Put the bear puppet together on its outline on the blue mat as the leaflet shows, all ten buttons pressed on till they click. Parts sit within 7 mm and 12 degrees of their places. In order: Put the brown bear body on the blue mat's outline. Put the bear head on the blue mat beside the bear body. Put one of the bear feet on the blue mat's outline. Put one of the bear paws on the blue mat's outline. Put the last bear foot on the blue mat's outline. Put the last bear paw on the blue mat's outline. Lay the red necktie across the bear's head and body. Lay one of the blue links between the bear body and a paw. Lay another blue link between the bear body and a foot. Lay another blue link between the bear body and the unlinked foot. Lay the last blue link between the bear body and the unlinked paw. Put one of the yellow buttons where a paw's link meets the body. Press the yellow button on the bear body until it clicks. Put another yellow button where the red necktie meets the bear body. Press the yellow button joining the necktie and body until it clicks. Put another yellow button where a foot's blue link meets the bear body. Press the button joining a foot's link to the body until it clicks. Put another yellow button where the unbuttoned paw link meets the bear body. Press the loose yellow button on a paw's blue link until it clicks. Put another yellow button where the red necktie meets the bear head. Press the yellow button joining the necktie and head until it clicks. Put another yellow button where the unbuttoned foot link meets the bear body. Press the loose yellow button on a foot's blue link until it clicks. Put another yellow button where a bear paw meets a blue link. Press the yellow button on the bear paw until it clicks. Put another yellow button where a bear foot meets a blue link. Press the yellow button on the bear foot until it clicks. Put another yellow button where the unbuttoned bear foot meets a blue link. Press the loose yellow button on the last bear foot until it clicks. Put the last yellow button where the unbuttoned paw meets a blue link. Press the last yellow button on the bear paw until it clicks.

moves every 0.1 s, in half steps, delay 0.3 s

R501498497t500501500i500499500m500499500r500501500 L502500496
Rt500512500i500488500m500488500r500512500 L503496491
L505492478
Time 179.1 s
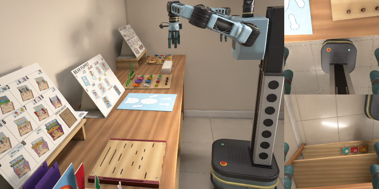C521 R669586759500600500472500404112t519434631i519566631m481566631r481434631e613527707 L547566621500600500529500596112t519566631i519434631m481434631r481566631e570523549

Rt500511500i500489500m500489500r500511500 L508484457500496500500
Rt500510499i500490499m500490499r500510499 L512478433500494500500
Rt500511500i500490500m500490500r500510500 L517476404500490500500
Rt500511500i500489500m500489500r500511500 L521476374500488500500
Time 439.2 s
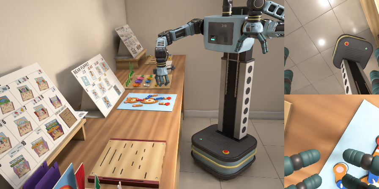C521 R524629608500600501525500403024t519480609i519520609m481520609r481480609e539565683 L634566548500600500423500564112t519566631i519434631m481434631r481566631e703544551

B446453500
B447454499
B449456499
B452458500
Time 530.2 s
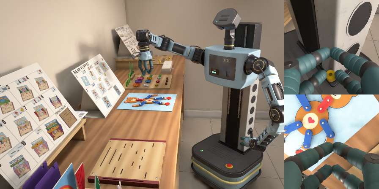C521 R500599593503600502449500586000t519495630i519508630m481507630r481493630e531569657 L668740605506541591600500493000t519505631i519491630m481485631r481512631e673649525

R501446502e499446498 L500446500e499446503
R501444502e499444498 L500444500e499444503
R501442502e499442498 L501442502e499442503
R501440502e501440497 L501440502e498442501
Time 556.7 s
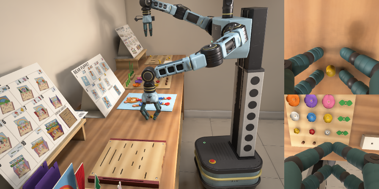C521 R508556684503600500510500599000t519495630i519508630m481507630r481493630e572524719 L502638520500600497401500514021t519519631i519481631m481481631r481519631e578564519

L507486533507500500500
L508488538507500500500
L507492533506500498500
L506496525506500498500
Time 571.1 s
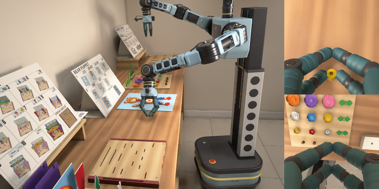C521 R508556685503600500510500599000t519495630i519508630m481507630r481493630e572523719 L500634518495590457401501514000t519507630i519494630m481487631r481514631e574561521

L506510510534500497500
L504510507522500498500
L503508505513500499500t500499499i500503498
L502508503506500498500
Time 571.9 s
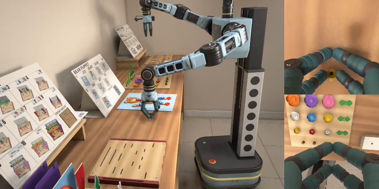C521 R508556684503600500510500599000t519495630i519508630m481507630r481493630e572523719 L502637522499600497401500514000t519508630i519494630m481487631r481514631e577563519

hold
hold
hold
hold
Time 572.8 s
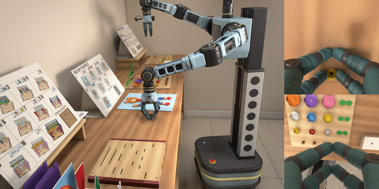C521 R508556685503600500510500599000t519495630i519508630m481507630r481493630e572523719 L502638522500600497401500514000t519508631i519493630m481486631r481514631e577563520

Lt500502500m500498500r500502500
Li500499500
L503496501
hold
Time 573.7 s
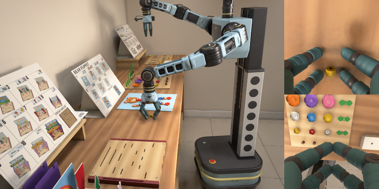C521 R508556684503600500510500599000t519495630i519508630m481507630r481493630e572523719 L502638522500600497401500514023t519520631i519480631m481481631r481519631e577563520

L505490511448500507500
L504490514442500509500e471490526
L503490515439500508500e469494534
L503492515439500508500
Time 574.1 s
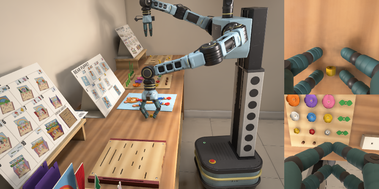C521 R508556684503600500510500599000t519495630i519508630m481507630r481493630e572523719 L502637522497598481401500514023t519520631i519480631m481481631r481519631e577562519

L503492515439500508500
L504496514439500508500
L504498514440500510500
L503500515442500509500
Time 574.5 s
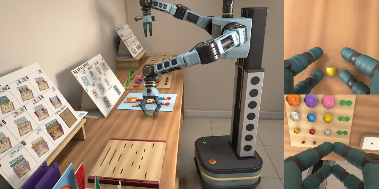C521 R508556685503600500510500599000t519495630i519508630m481507630r481493630e572523719 L502635523493587450401500514023t519520631i519480631m481481631r481519631e573561523

L503500515446500509500
L503498512457500506500
L504498509467500504500
L503498505479500504500
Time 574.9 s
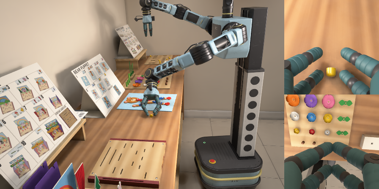C521 R508556685503600500510500599000t519495630i519508630m481507630r481493630e572523719 L502635525490565425401500514023t519520631i519480631m481481631r481519631e567564531

hold
L503500501494500502500
hold
hold
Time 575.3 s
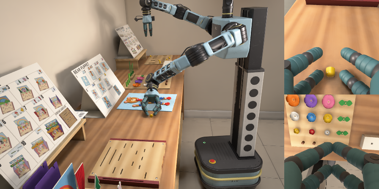C521 R508556685503600500510500599000t519495630i519508630m481507630r481493630e572523719 L502634526488548413401500513023t519520631i519480631m481481631r481519631e564567539

L503498501
hold
hold
L504500495
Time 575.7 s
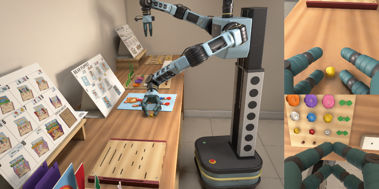C521 R508556685503600500510500599000t519495630i519508630m481507630r481493630e572523719 L502634526488545412401500513023t519520631i519480631m481481631r481519631e564568540

L503502491
L503504491
hold
hold
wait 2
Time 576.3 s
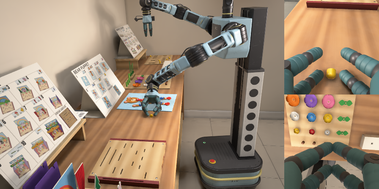C521 R508556685503600500510500599000t519495630i519508630m481507630r481493630e572523719 L503635525488545412401500513023t519520631i519480631m481481631r481519631e564568539

L503500501t500496500i500505500m500504500r500495500
hold
Lt500496500i500505500m500504500r500495500
Lt500496500i500505500m500504500r500495500
Lt500496500i500505500m500504500r500495500
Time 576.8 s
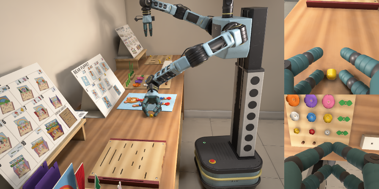C521 R508556685503600500510500599000t519495630i519508630m481507630r481493630e572523719 L503635525488545412401500513020t519518631i519482631m481482631r481518631e564568539

Lt500496500i500505500m500504500r500495500
Rm500497498 Lt500496500i500505500m500499500r500500499
Lt500496500i500505500r500501499
Lt500496500i500505500
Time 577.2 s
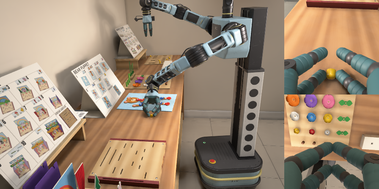C521 R508556685503600500510500599000t519495630i519508630m481507630r481493630e572523719 L503635525488545412401500513009t519513631i519488631m481485631r481513631e564568539

Rm500497499 Lt500496500i500505500
Lt500496500
Lt500499500i500503499m500503499r500498500
Lt500496498i500507497m500508498r500493498
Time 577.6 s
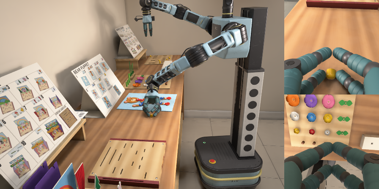C521 R508556685503600500510500599000t519495630i519508630m481507630r481493630e572523719 L503635525488545412401500513000t519509631i519493631m481484631r481514631e564568539

Lt500497500i500502499m500505500r500496500
Lt500498499i500504498m500502499r500498499
Lt500496498i500506497m500504498r500496498
Lt500497498m500504498r500496498
hold
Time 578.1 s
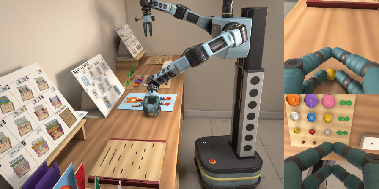C521 R508556685503600500510500599000t519495630i519508630m481507630r481494630e572523719 L503635525488545412401500513000t519507631i519494631m481486631r481513631e564568539

Lt500497499i500506498
hold
hold
hold
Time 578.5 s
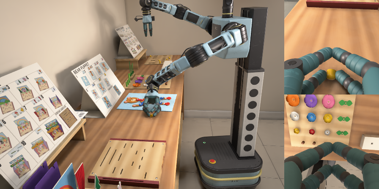C521 R508556685503600500510500599000t519495630i519508630m481507630r481494630e572523719 L503635525488545412401500513000t519507631i519494631m481486631r481513630e564568539

L502496499
L502492499t500497499i500505498
L502488499
L503486501
Rm500496498r500504498 L503488501
hold
Lt500498499
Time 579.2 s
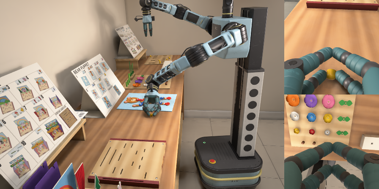C521 R508556685503600500510500599000t519495630i519508630m481507630r481494630e572523719 L503634525488545412401500513000t519507631i519495631m481486631r481513630e564568539

Rm500496499 Li500504498
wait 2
L502496499504502500500
L503494498511502498500
L501494494524500497500i500504498
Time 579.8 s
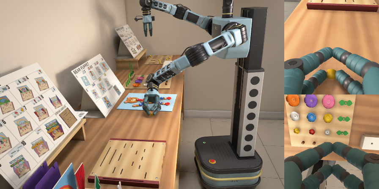C521 R508556685503600500510500599000t519495630i519508630m481507630r481494630e572523719 L503633525488545412401500513000t519508631i519495631m481486631r481513630e564567538

L502494492534500494500
L501494490545500492500
L500494488552500493500
Rm500497498 L500494488558500494500
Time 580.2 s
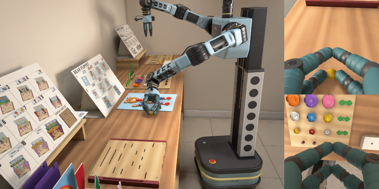C521 R508556685503600500510500599000t519495630i519508630m481507631r481494630e572523719 L503633525488552415401500514000t519507631i519495631m481486631r481513630e565566536

L500496488561500492500
Rr500503498 L500498488561500492500
Rr500503499 L500500488561500492500
L500502488561500492500
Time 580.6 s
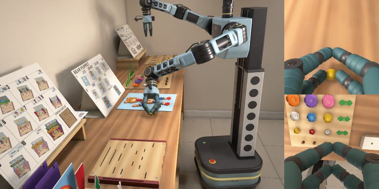C521 R508556685503600500510500599000t519495630i519508630m481507630r481494630e572523719 L503633523491574434401500514000t519507631i519495631m481486631r481513630e569562528

Rr500503499 L500504488561500492500
L501506490558500494500
L501508490553500494500
L500510493543500496500t500498499i500503498
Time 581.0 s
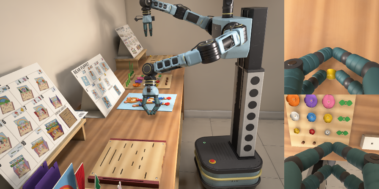C521 R508556685503600500510500599000t519495630i519508630m481507630r481493630e572523719 L502634522495593462401501514000t519507631i519495631m481486631r481513630e575560521

L501510494534500497500
L502510499521500499500
L503510501512500500500
L503508501504500500500t500499499
